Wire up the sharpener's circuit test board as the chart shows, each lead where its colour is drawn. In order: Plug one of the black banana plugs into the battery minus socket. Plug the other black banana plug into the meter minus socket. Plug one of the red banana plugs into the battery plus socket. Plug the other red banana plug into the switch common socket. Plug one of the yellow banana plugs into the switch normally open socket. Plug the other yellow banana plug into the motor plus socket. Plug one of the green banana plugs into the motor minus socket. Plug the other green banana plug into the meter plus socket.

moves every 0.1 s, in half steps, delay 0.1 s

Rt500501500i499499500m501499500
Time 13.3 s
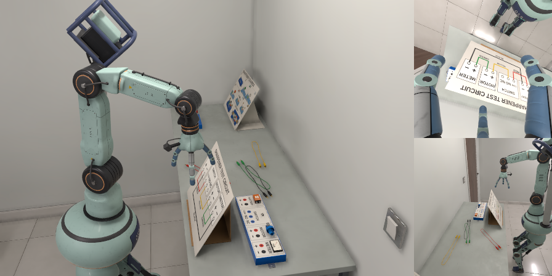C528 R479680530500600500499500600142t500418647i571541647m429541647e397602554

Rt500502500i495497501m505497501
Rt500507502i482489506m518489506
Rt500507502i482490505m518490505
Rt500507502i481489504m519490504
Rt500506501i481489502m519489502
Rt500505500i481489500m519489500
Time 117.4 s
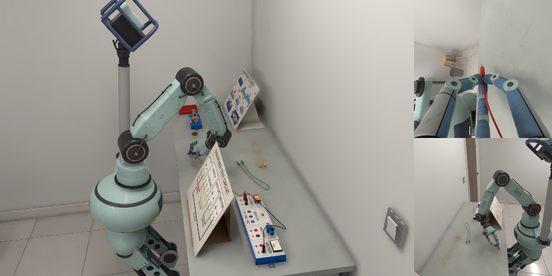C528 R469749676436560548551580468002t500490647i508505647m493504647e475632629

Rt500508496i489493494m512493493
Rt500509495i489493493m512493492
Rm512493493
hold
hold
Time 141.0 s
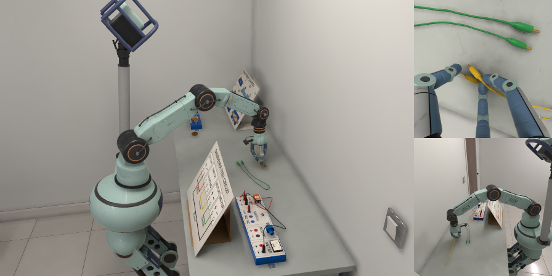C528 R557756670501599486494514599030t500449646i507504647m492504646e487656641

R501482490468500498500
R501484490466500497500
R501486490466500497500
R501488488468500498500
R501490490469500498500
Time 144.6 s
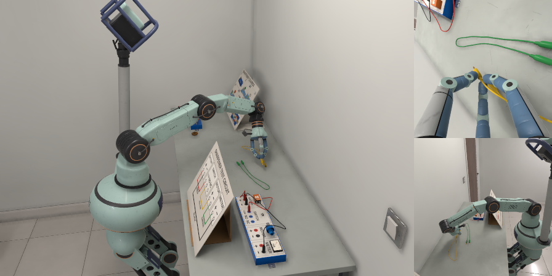C528 R557749663504578437495563578007t500483649i507504647m493504646e487674655

Rt500507498
Rt500507498
Rt500507497
Rt500508497m501499500
Rt500508496m501498500
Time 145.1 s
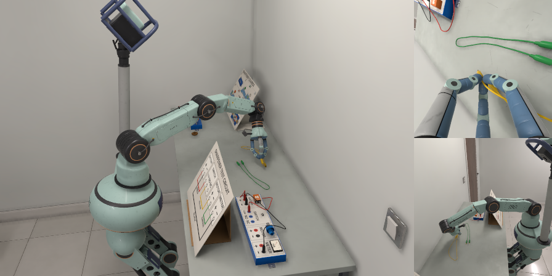C528 R557749663504578437495563578002t500491647i507505647m493505647e487674655

Rt500508497i499499499m502497500
Rt500503498i495496497m504496497
Rt500506497i491494495m509494495
Rt500509495i487492492m512492492
hold
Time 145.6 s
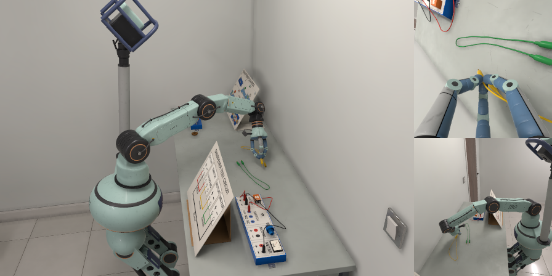C528 R557749663504578437495563578000t500492646i506504647m493505647e487674655

hold
hold
R498476485507498504500
R494452467514494508500
R488442443518492509500
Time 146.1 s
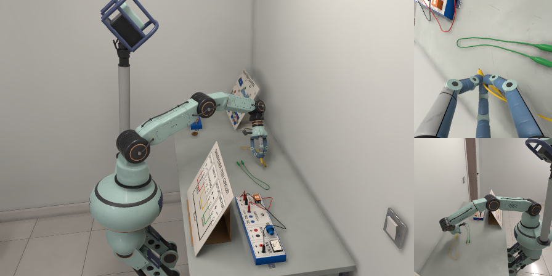C528 R557744660504581441492559581000t500492646i506504647m494505647e486665651

R483446425518490511500
R480448412518490511500
R480456410518490509500
R479460406520492509500
R477462405518492509500
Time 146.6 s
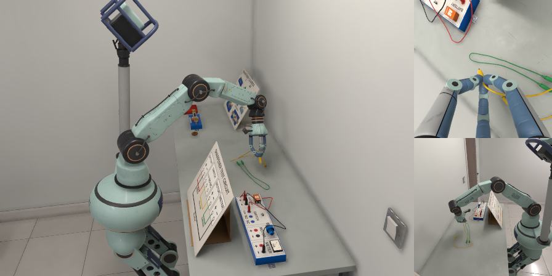C528 R552733639501589455481544588000t500492646i506504647m494505647e480642636

R478466403516490508500
R479470401516490508500
R478472401519490507500
R479474401519490507500
R479478399517490507500
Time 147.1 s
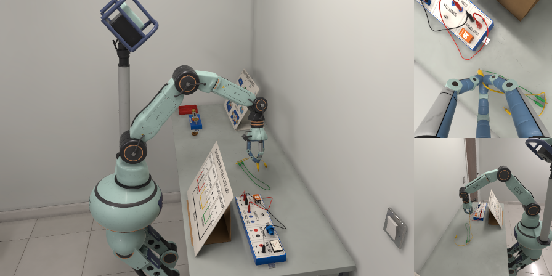C528 R546724610498596473469525592000t500492646i506504647m494505647e470624615

R478482401517490507500
R477484401519490507500
R477486399519490505500
R477492399517488505500
R479496399517488505500
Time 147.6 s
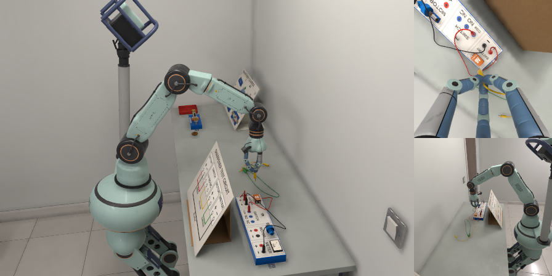C528 R540720584495599490459507591000t500492646i506504647m494505647e465620601

R479502399519488505500
R479512399519488505500
R480526404522488504500
R483540417520488503500
R488552443516488502500
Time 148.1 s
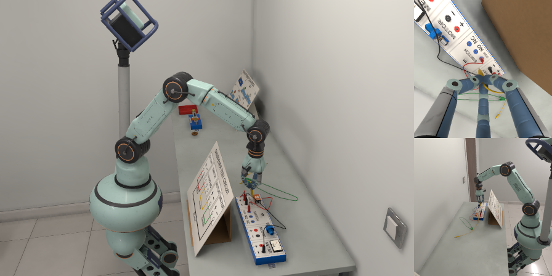C528 R535724560491599507450490586000t500492646i506504647m494505647e467624589

R492558467512492501500
R495554486506496500500
R499544498
R500524500500500500500
R502508501
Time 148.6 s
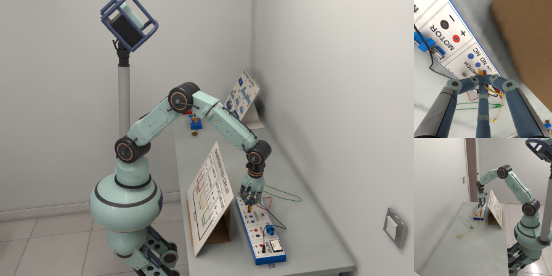C528 R533738554490598514446483582000t500492646i506504647m494505647e473631580

R500500500
hold
hold
hold
hold
